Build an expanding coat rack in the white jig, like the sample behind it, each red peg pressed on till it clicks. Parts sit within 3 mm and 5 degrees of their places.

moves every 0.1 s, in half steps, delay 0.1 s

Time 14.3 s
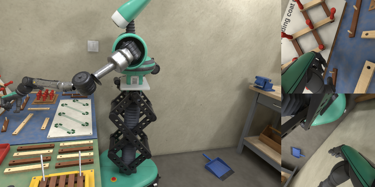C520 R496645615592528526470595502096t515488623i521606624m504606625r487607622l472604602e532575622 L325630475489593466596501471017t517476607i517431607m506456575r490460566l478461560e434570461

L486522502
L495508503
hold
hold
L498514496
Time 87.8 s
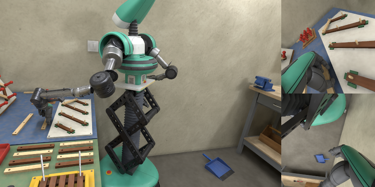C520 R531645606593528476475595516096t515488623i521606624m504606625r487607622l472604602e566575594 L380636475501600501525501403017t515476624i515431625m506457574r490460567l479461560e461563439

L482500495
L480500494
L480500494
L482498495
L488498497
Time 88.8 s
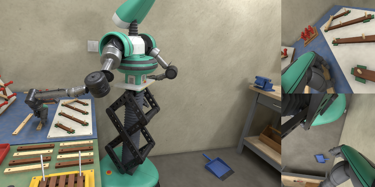C520 R531645606593528476475595516096t515488623i521606624m504606625r487607622l472604602e566575594 L375636473500600501525501403017t515476624i515431625m506457574r490460567l479461560e456563440

L501452502
L503450501e507482492
L500466500
hold
L500500500500500500500
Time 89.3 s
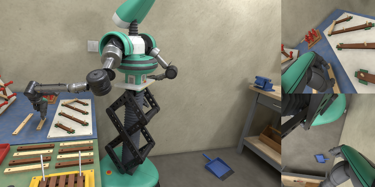C520 R531645606593528476475595516096t515488623i521606624m504606625r487607622l472604602e566575594 L375626473500600501525501403017t515476624i515431625m506457574r490460567l479461560e457560438

hold
hold
hold
Lt500504501i500495501
Lt500511502i500485502
Lt500524501i499471500
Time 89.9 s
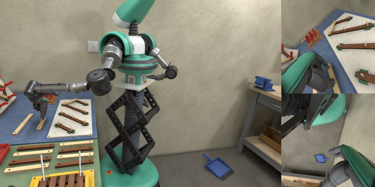C520 R531645606593528476475595516096t515488623i521606624m504606625r487607622l472604602e566575594 L375626473500600501525501403023t515480625i515425626m506457574r490460567l479461560e458561438

Lt501527499i500472498
Lt501522498
hold
Lt500508498i501497499
Lt499505499
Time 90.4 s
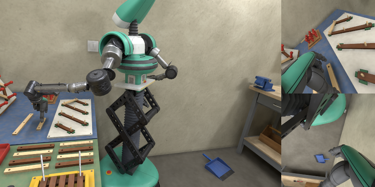C520 R531645606593528476475595516096t515488623i521606624m504606625r487607622l472604602e566575594 L375626473500600501525501403066t516508624i515397624m506457574r490460567l479461560e458561438

hold
Li500500501
hold
hold
Li500498499
hold
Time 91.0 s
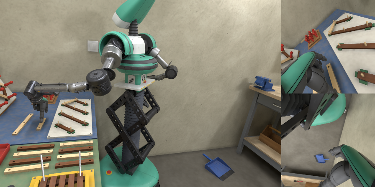C520 R531645606593528476475595516096t515488623i521606624m504606625r487607622l472604602e566575594 L375626473500600501525501403070t515512623i515397624m506457574r490460567l479461560e458561438

hold
Li500500501
L500500500500496500500t500492501i500510502
L497500499500480500500t500486502i500517501
L496502497500466500500t500485500i500511501
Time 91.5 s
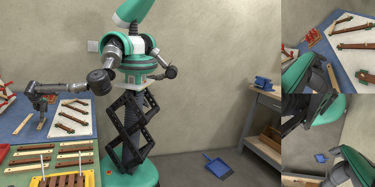C520 R531645606593528476475595516096t515488623i521606624m504606625r487607622l472604602e566575594 L375627473500600501530501405060t515505624i515404627m506457574r490460567l479461560e459561438

L496502497500460500500t500488494i500506498
L498502496500460500500t500489489i500506491
L496500497500460500500t501489483i501512483
L496502497501460502500t501490487i501511484
L497502499501460502500t501488492i501509490e535520512
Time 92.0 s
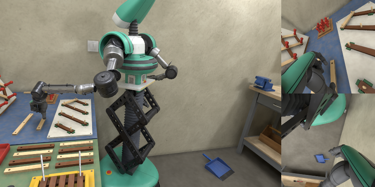C520 R531645606593528476475595516096t515488623i521606624m504606625r487607622l472604602e566575594 L374627473500600501562501422031t516485609i516421611m506457574r490460567l479461560e467563439

L499502498500460500500i500506498
L497502499500458500500t500498499i500502498m500500499r500500498l500500499
L496502497500460500500t500500499i500503500m500500501r500500499l500501500
L496504497500460500500t500499500i501504500
L497502499500460500500m500500501r500500501l500500501
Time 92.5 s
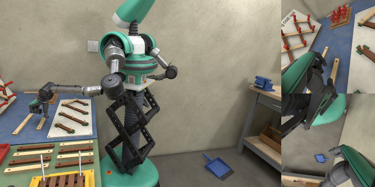C520 R531645606593528476475595516096t515488623i521606624m504606625r487607622l472604602e566575594 L373628472499600501586501449021t517479606i517428608m506457574r490460565l479461559e473566441

L497502499500460500500t500498500
L497502499500460500500i500502499m500500499r500499500l500499500
L497504499500458500500t500501500i500500499m500499500
L497504499499458503500t500501500i500501499
L497504499500460500500t501499500i500499500
